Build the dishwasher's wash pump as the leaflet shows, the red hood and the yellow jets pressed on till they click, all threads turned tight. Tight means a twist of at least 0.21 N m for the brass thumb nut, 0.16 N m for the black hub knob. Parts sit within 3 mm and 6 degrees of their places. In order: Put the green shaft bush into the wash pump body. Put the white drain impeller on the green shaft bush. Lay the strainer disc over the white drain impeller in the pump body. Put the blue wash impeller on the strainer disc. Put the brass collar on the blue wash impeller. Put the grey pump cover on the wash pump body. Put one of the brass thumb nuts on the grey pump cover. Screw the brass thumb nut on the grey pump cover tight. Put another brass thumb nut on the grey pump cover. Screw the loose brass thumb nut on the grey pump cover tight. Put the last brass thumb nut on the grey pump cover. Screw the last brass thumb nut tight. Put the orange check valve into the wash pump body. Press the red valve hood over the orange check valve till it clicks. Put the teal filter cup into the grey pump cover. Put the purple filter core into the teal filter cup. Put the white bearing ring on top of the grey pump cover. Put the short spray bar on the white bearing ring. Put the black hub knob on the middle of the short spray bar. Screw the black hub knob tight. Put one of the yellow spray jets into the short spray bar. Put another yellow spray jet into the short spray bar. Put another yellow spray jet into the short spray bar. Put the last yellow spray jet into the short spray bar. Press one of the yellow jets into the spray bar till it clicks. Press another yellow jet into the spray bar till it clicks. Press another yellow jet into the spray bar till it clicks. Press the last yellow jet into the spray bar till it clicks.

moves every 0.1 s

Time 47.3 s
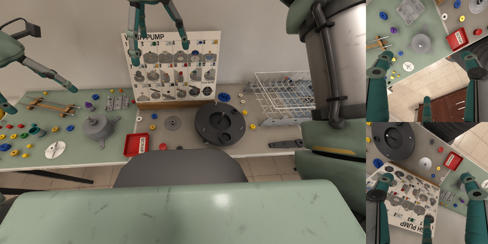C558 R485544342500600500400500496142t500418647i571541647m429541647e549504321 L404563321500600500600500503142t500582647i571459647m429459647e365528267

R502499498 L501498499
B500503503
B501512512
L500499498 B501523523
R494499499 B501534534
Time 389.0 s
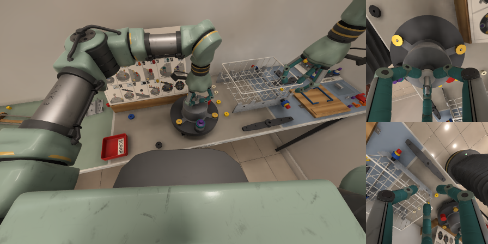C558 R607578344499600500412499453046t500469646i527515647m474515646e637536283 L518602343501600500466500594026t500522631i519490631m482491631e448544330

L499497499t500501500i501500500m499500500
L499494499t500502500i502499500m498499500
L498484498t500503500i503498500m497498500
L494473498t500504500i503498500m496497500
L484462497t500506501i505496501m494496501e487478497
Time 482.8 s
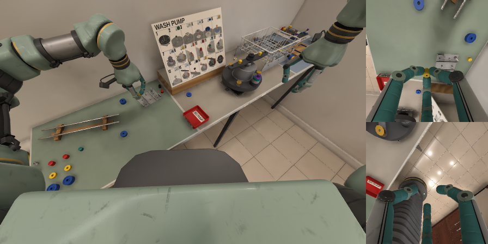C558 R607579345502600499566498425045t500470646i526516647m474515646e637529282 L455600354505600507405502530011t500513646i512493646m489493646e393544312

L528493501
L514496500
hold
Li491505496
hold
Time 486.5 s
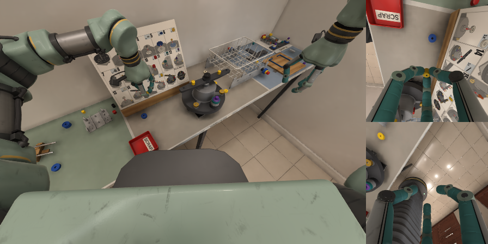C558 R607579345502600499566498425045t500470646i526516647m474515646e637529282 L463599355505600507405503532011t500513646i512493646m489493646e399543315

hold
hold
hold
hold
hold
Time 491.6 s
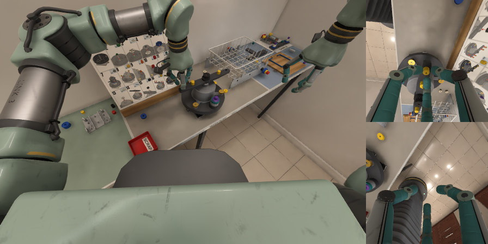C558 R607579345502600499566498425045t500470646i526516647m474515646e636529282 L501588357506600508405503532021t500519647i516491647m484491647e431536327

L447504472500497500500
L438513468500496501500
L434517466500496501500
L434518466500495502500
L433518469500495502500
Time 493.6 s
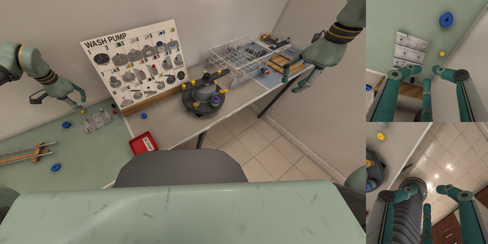C558 R607578345502600499566498425045t500470646i526516647m474515646e637529282 L375615353495599510400495499027t500521647i518489647m481489647e366551277

L465518509
L482515505501498501500
L494511502
L499506500
hold
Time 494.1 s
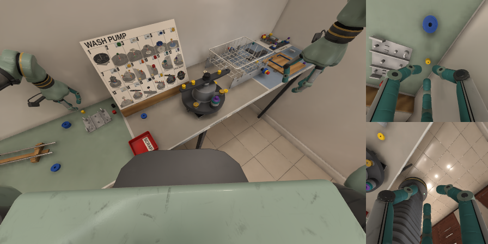C558 R607578345502600499566498425045t500470646i526516647m474515646e637529282 L365622356494599511400494497027t500521647i518489647m481489647e367553279

L501500499
hold
hold
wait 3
L501498499
L502498499
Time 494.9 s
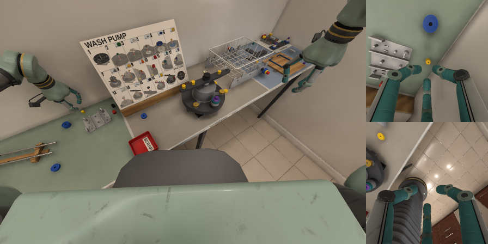C558 R607578345502600499566498425045t500470646i526516647m474515646e637529282 L365622356493599511400494496027t500521647i518489647m481489647e367553279

hold
hold
hold
L498507502t500499500i499501500m501501500
L496517505
L495527505
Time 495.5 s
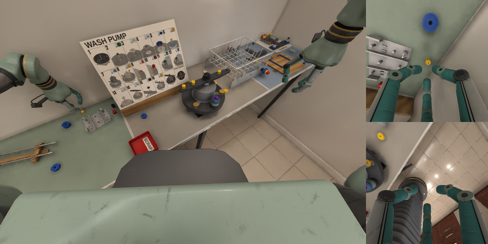C558 R607578345502600499566498425045t500470646i526516647m474515646e637529282 L365625357493599511400494497025t500521647i518490647m482490647e368555281

L496529504
L498526502
L499519500
L500511499
L501505499
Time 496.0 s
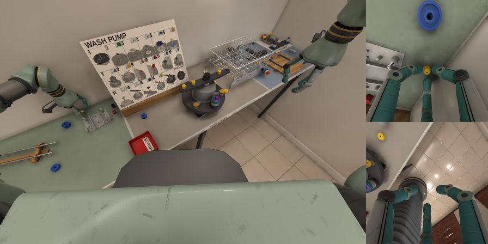C558 R607578345502600499566498425045t500470646i526516647m474515646e637529282 L364636358493599511400494496024t500520647i517490647m482490647e369560283

L501502499
hold
hold
hold
L500499498t500496500i496502500m504502500
L499500497t500495500
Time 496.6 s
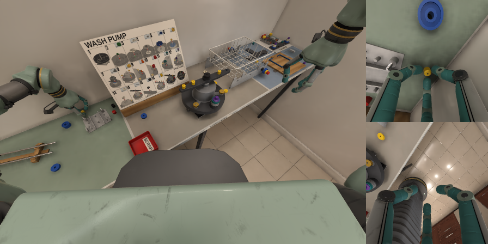C558 R607578345502600499566498425045t500470646i526516647m474515646e637529282 L364637358493599511400494496021t500518647i516491647m484491647e369560283

Lt500495500i496503500m505502500
Lt500495500i495503500m505503500
Lt500495500m505503500
Lt500499499i498501499m502501499
L500500499t500496497i495503496m506503496
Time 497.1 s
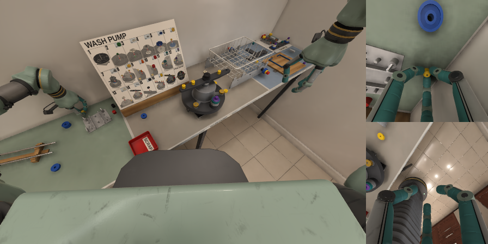C558 R607578345502600499566498425045t500470646i526516647m474515646e637529282 L363637358493599511400494496013t500514647i513493647m487493647e369560283

L500498499t500493496i490506494m510506494
L501489499t500492496
L504478498500501500500
L512466495500507500500
L523460490500516500500
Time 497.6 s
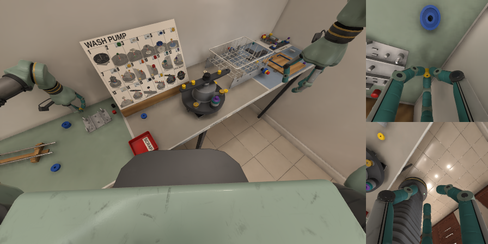C558 R607578345502600499566498425045t500470646i526516647m474515646e637529282 L365631358494599511400494499011t500514646i512494646m488493646e368558281

L537462485500528500500
L549468481500538500500
L556476478499546500500
L559481478499550500500
Re498500504 L558485479499552500500e500490500
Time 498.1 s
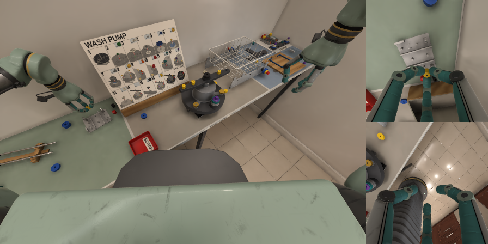C558 R607578345502600499566498425045t500470646i526516647m474515646e637529282 L390617349501599512422493563011t500514646i512494646m488493646e365551275

L556486480500553499500
L554486483500553499500
L553486485500553499500
L553485489499553499500
L553484493499553500500
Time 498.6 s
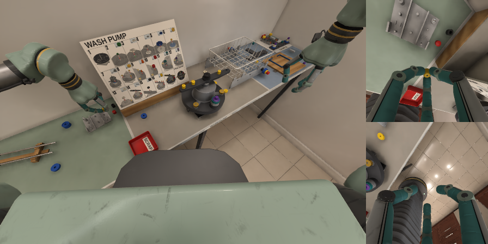C558 R607578345502600499566498425045t500470646i526516647m474515646e637529283 L415610342510599507496494600011t500514646i512494646m488493646e367548279

L554483500500553500500
L554482505500553499500
L553480513500552499500
L552479519499552500500e540479548
L550478528500551500500e549475550
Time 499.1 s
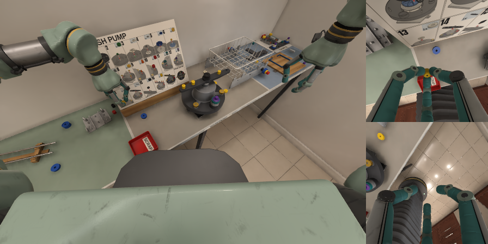C558 R607579345502600499566498425045t500470646i526516647m474515646e637530282 L439602347511599496572495570011t500514646i512494646m488493646e379541298

L548478534500549499500
L544479536500543499500
L539481534500537499500
L530485526501527500500
L520489517501518500500
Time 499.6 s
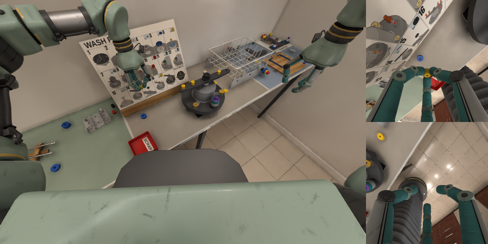C558 R607579345502600499566498425045t500470646i526516647m474515646e636529282 L456595361508599490598494520011t500514646i512494646m488493646e402531315

L510493508
hold
hold
hold
hold
hold
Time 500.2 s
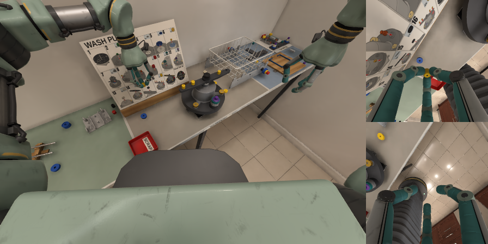C558 R607578345502600499566498425045t500470646i526516647m474515646e637529282 L459593363507599490599494513011t500514646i512494646m488493646e407530317

hold
hold
L497500498
hold
hold
L499499499
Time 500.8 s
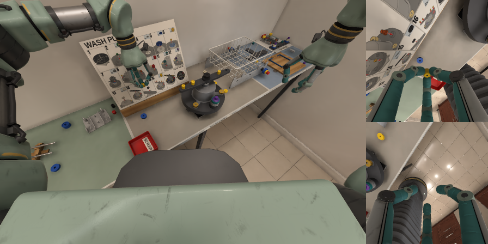C558 R607578345502600499566498425045t500470646i526516647m474515646e637529282 L459594363507599490599494513011t500514646i512494646m488493646e406530317

hold
hold
B502497498
B508489493
B515477486
B523465479
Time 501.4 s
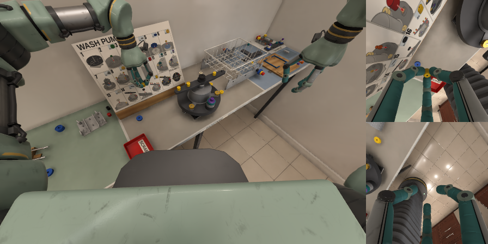C558 R608577345503600500566498425045t500470646i526516647m474515646e637529284 L460593364508599490599493513011t500514646i512494646m488493646e407530317

B529456474
B532451471
B533449470
B531451470
B528456473
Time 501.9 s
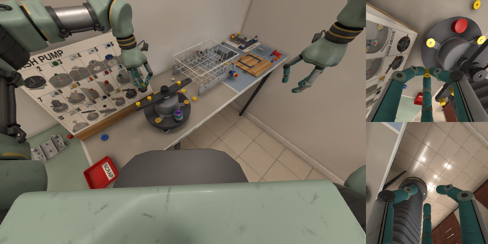C558 R607579344502600499566498425045t500470646i526516647m474515646e636529281 L459594363507599490599495513011t500514646i512494646m488493646e405530316

B523464478
B517475485
B508487492
hold
hold
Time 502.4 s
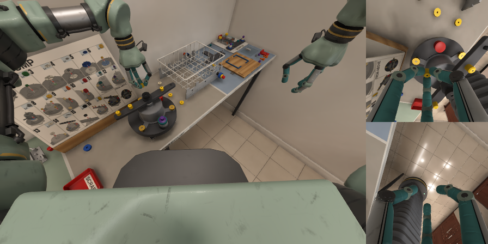C558 R606578344502600499566498425045t500470646i526516647m474515646e635529281 L457594362507599490599494513011t500514646i512494646m488493646e404530316

hold
hold
hold
hold
hold
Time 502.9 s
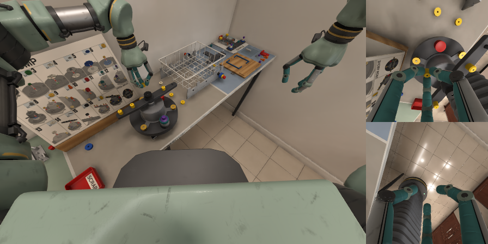C558 R607579345502600499566498425045t500470646i526516647m474515646e636529282 L459594363507599490599494513011t500514646i512494646m488493646e406530317

hold
hold
hold
hold
L500498499t500494497i491504495m510505494
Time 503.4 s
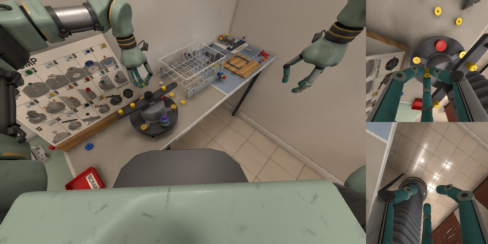C558 R607578345502600499566498425045t500470646i526516647m474515646e637529282 L459593363507599490599494513011t500514646i512494646m488493646e406530317

L503490499
L509481499
L526475500
L544476501
L557480502
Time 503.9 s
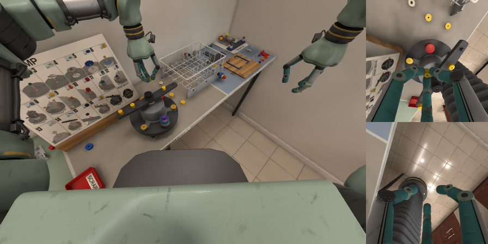C558 R607578345502600499566498425045t500470646i526516647m474515646e637529282 L470585364507599490599494513011t500514646i512493646m488493646e413526319

L561485503
L553496503
L540506501
L522513500
L508514499
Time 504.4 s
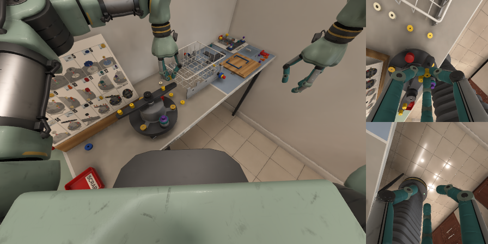C558 R607579345502600499566498425045t500470646i526516647m474515646e636529282 L489586365507599490599495513011t500514646i512493646m488493646e430526325

L500511499
L499507498
hold
hold
Lt500493497i492505496m509506495
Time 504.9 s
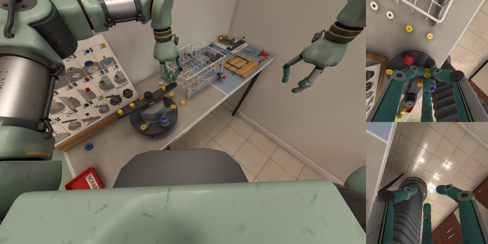C558 R607578345502600499566498425045t500470646i526516647m474515646e636529282 L490589365507599490599494513011t500514646i512493646m488493646e431528326

hold
hold
hold
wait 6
L502502497499500500500
L504504496499500501500
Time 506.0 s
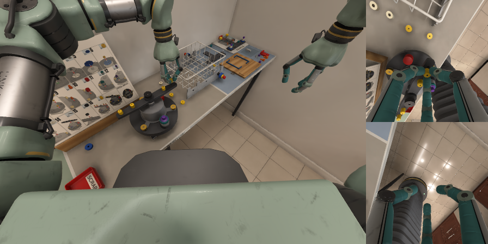C558 R607578345502600499566498425045t500470646i526516647m474515646e636529282 L490589365507599489599494513011t500514646i512494646m488493646e431528326

L504505497
L502504498500500501500
L500503498
L499503498
L499502498
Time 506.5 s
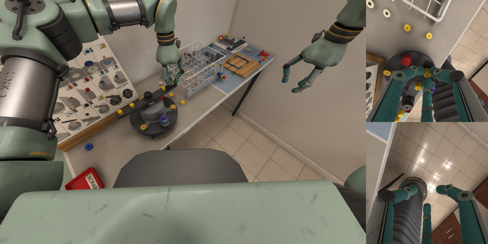C558 R607579345502600499566498425045t500470646i526516647m474515646e636529282 L491592365506599489599496513011t500514646i512494646m488493646e433529326

L499502499
L499502499
L499503498
L499503498
L499503498
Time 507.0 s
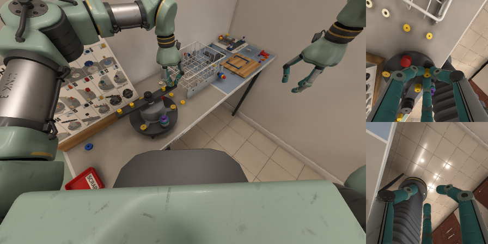C558 R607579345502600499566498425045t500470646i526516647m474515646e636529282 L492593365506599489599496513011t500514646i512494646m488493646e433530326

hold
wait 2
Lt500495498i493504497m506504497
L499497498t500498499i498501499m502501499
L499492498503500501500t500501500i501500500m499500500
L499486498506500503500t500502500i502499500m498499500
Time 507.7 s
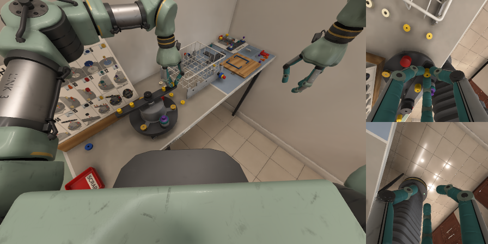C558 R607579344502600499566498425045t500470646i526516647m474515646e636529282 L492593364505599490599496513013t500515646i513493646m487493646e432530326

L499483498509500504500t500503500i502499500m498499500
L499483497509500504500
L499488498506500503500i501499500
Li501499500m499499500
Lt500501500i501499500m499499500
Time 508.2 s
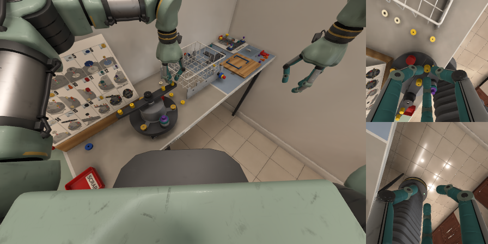C558 R607578345502600499566498425045t500470646i526516647m474515646e636529282 L491588365500600500599500513018t500518646i515492646m485492646e432525325

Li501499500
L499499498
Lt500496500i496502500m503502500
Lt500495500m504502500
Lt500495500i496502500m504502500
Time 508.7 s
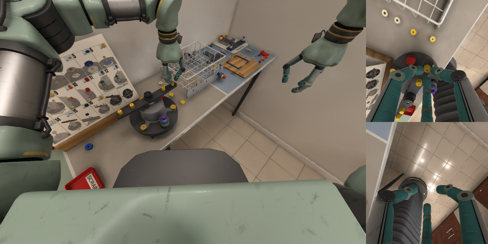C558 R607578345502600499566498425045t500470646i526516647m474515646e636529282 L491588364500600500599500513015t500515647i513493647m487492646e432525325

Lt500495500i496502500m504502500
Lt500495500i496502500m504502500
Lt500495500i496502500m504503500
Lt500495500i495503500m504503500
Lt500495500i495503500m504503500
